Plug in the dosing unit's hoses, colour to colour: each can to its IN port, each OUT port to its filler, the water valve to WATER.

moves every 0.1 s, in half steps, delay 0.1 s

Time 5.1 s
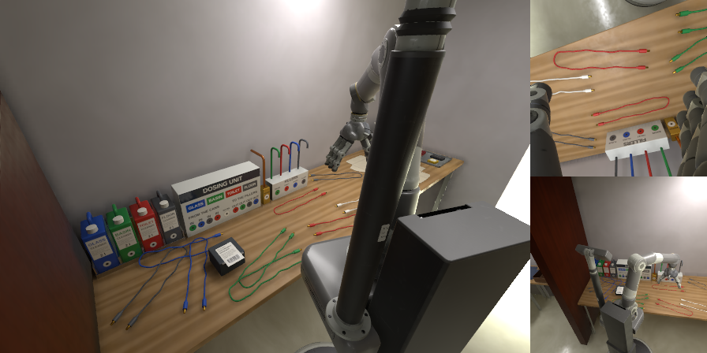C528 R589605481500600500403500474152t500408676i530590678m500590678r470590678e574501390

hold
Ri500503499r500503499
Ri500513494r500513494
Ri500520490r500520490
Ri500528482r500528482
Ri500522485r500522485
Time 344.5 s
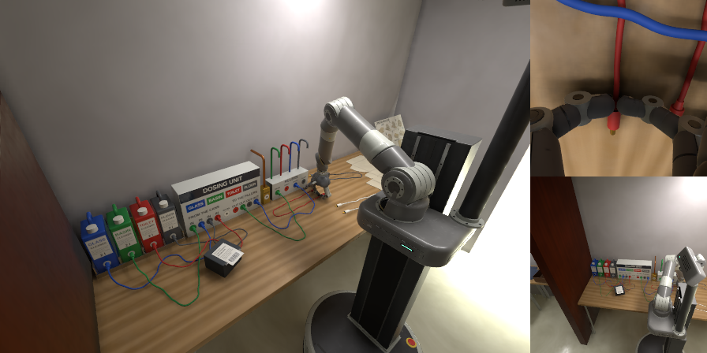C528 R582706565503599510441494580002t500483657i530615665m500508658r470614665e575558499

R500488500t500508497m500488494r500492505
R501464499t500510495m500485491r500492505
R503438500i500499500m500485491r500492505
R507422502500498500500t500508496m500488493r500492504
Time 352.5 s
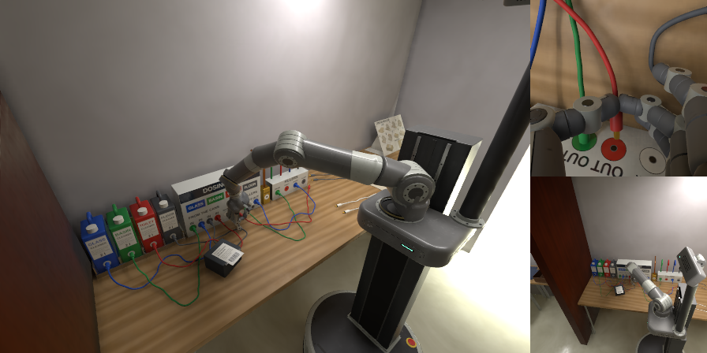C528 R470696500515597521425525439000t500490657i530548686m500507663r470533680e521572434

R497506508
Ri500502499
hold
R499502501
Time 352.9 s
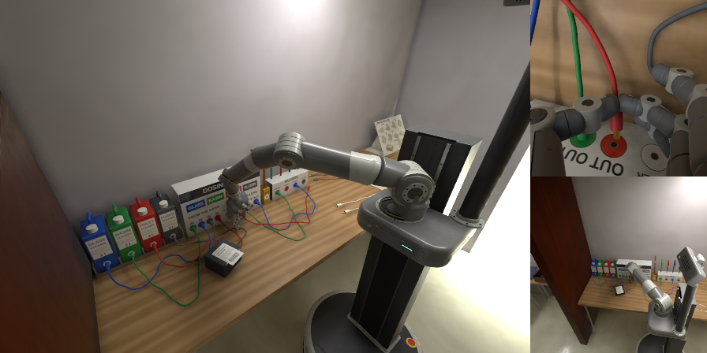C528 R468697502515597521424524439000t500490657i530547684m500507663r470531678e521574436

R497502506501504501500
R494502508501508501500
R494504511500510500500
R492504512500510500500
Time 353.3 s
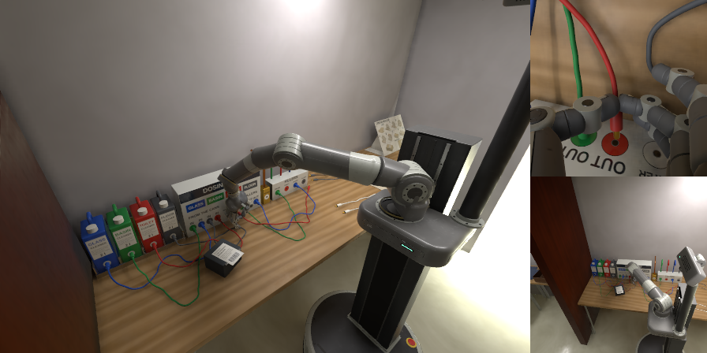C528 R467697504515597520422524442000t500490657i530547683m500507663r470531678e520575437

R491504514
R491506514i500502500
R492508515i500502499
R492508515
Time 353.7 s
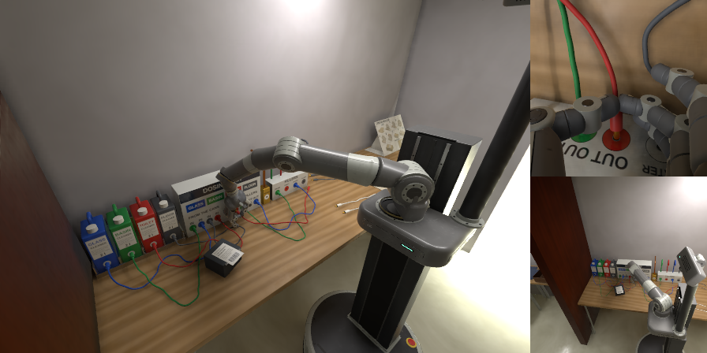C528 R465697506516597519420523445000t500490657i530546683m500507663r470531678e520579440

Ri500503500
R498506507i500504500
Ri500505501
hold
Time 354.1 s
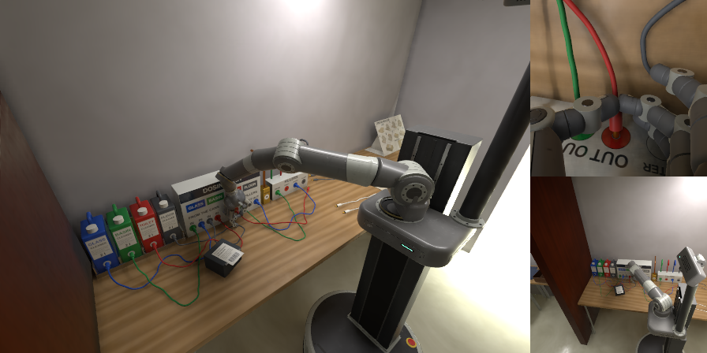C528 R464698507515597518420523444000t500489657i530545682m500507663r470531678e520581442

R500504506
R498502504504498499500
R496498504506496500500
R494494505507494502500
R493492504506494503500
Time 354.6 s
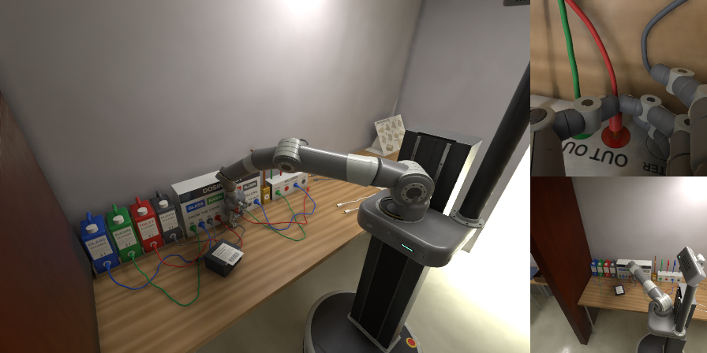C528 R464697507515597519421523444000t500489657i530545682m500507663r470531678e520580441

R493490504506494503500i500503500
R491488505506492503500i500501499
R491486505504492502500
R490486507504492502500i500500499
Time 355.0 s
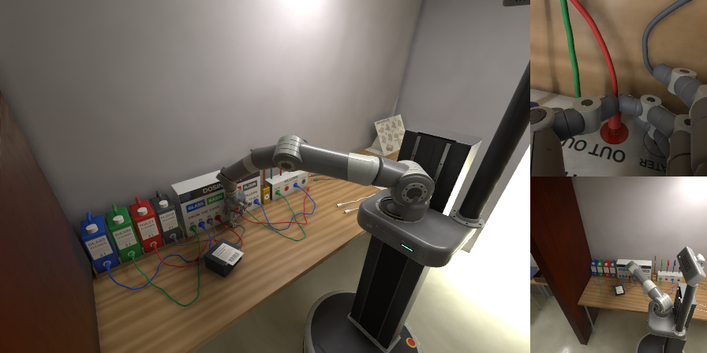C528 R464696507512597522423524441000t500489657i530548683m500507663r470531678e520577439

R488488511504494502500
R485490513503494503500
R484490518503494503500
R480488523503494503500
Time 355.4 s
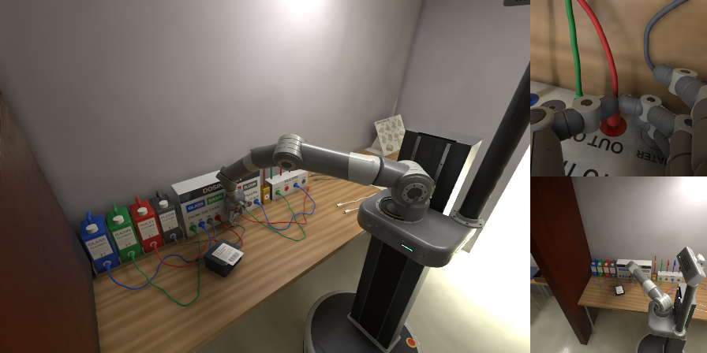C528 R463695507511596524425524438000t500488657i530548682m500507663r470531678e521576438

R477490526504494502500t500507496
R477490526506494503500r500500501
hold
Rt500507496r500501502
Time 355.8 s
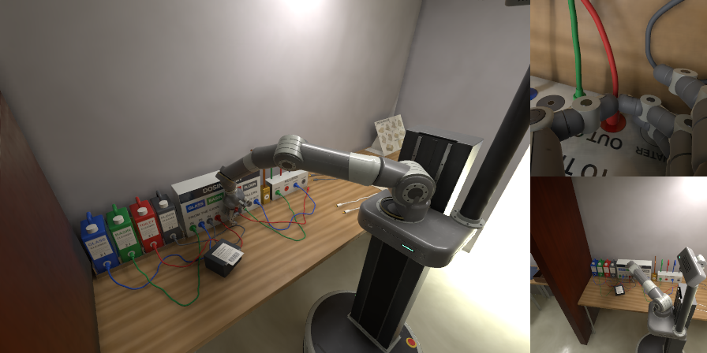C528 R462695508511596525427525436000t500488658i530548682m500507662r470530678e521577439

R477490526r500502501
Rt500505497r500503501
R480492526504498504500
R485494519
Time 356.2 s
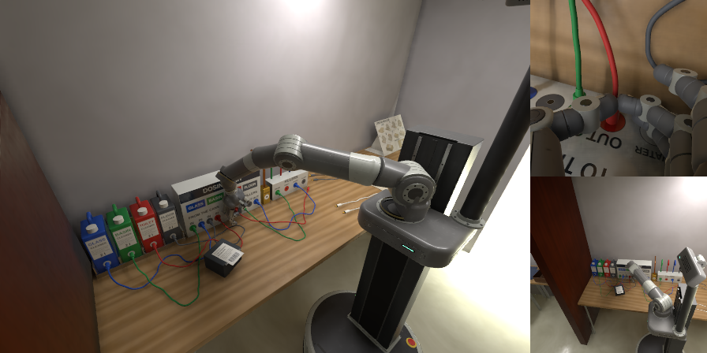C528 R462694508510596525427524436000t500487658i530548682m500507662r470529678e521577439

R491496511
R499498501
R504500496
R504502496r500502499
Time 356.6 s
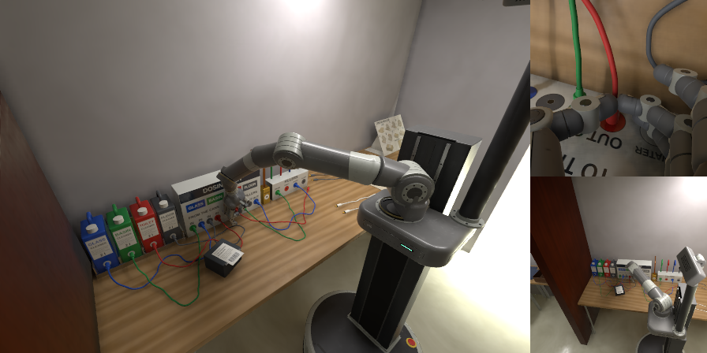C528 R462694508509596526428524435000t500487658i530548682m500507662r470530679e521575438

Rr500502498
hold
R503500497r500502498
Rt500494502m500510506r500501500
Rt500482509m500514507r500500501
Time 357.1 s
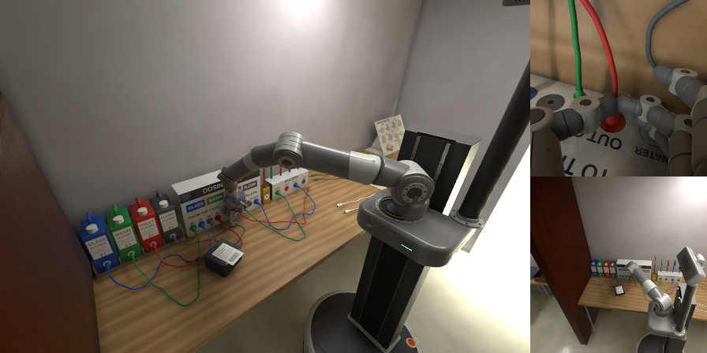C528 R462694508508596527427524436000t500487657i530548682m500507662r470531677e521574437

Rt500476510r500498503
R500500500t500480509m500515506r500498502
Rt500490507m500506504r500499500
Rt500496506m500501503
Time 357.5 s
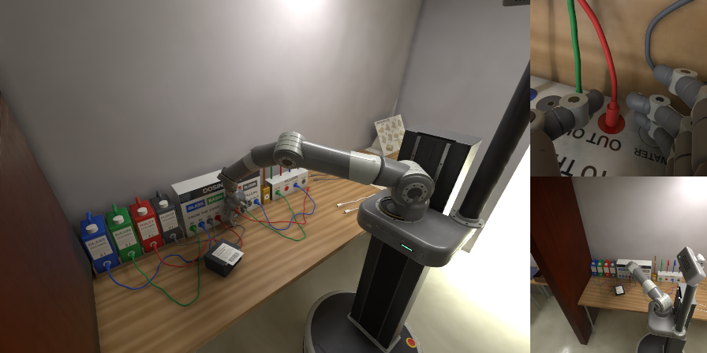C528 R462695507508596527427524436024t500471665i530548682m500519669r470531678e521574437

Rt500498506m500498503
Rt500501506m500499503
Rt500503506m500502503
Rt500502505m500504503
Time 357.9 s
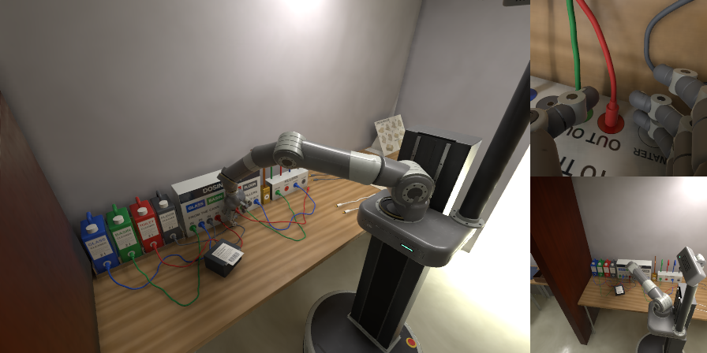C528 R462694507508596527427524436034t500465673i530548682m500523674r470531678e521574436

Rt500496505
Rt500490503m500502502
Rt500484500m500501501
R501498504t500488496
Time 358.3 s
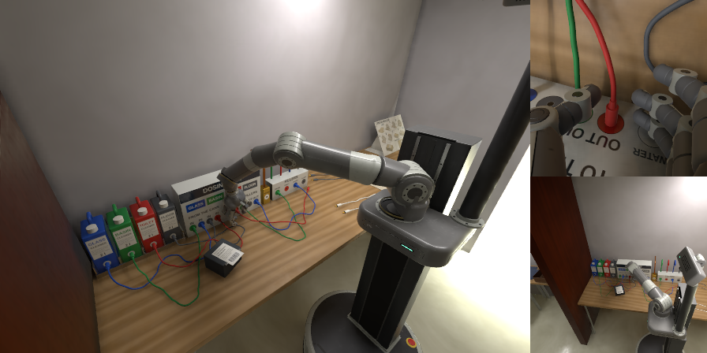C528 R462694507508596527427524436036t500467678i530548682m500526677r470531678e521574436

R501486501t500491495
R503468497t500491495
R502460490t500493495
R502460485499500501500t500499498
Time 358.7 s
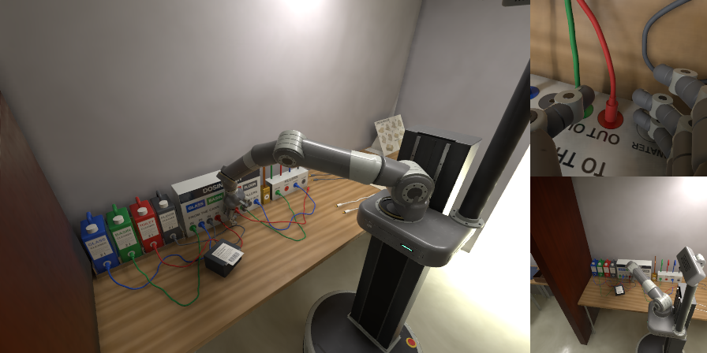C528 R462691506508596527427524436046t500458674i530548682m500527677r470531678e521571435

R511462479496502504500t500503502
R523462474491502508500t500504504e519440488
R544460466484504515500t500503504m500500501
R563460457476508521500
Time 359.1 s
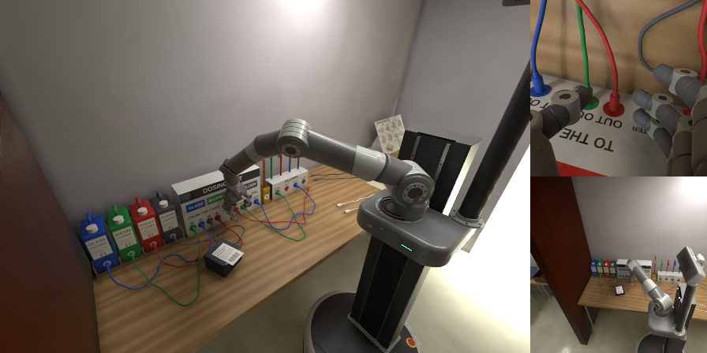C528 R464684503506597525426521436047t500457672i530548682m500527677r470531678e524560433

R570462456475510526500
R567466458476508524500
R550474466481504517500
R532482476487504512500
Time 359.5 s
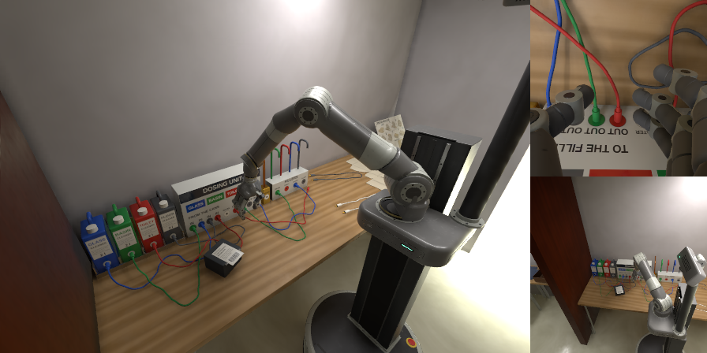C528 R477675493490599509421497439045t500459675i530548682m500527678r470531678e539537440

R516492488
hold
hold
hold
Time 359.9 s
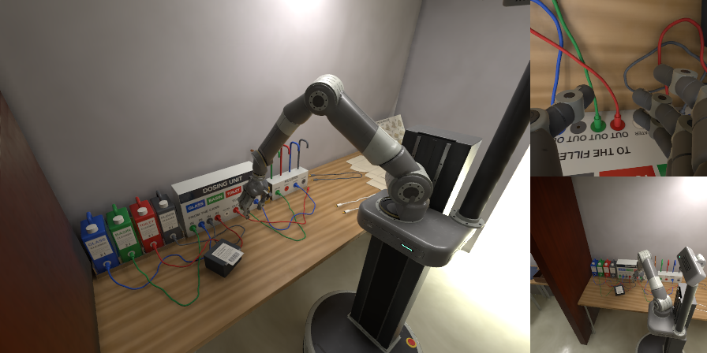C528 R483672489482598502420486441045t500459676i530548682m500527678r470531678e545531443

hold
B494500500
B484500500
B472500500
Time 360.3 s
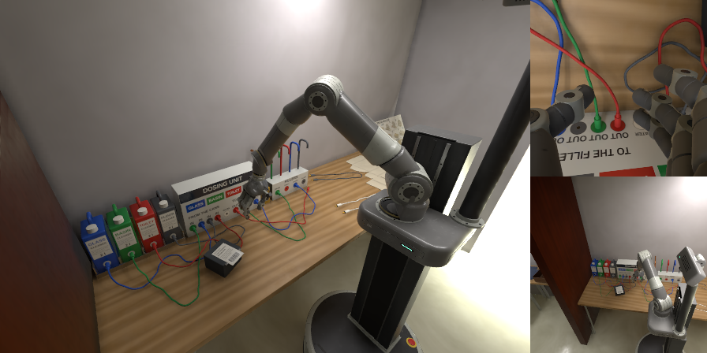C528 R483672489482598501420487441045t500459676i530548682m500527678r470531678e546531444

B462500499
B453500499
R501498501 B446500499
B441500500
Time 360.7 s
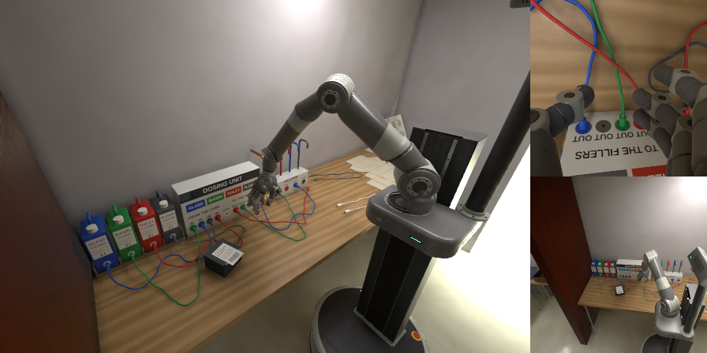C528 R496672499483598501420487441045t500459676i530548682m500527678r470531678e559531453

B438500500
B436500500
B437500499
B440500499
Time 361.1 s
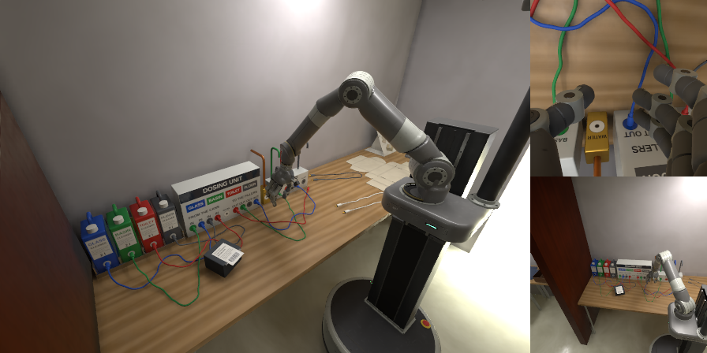C528 R519672515483598501420487441045t500459676i530548682m500527678r470531678e581531470

B445500500
B452500500
B460500500
B470500500
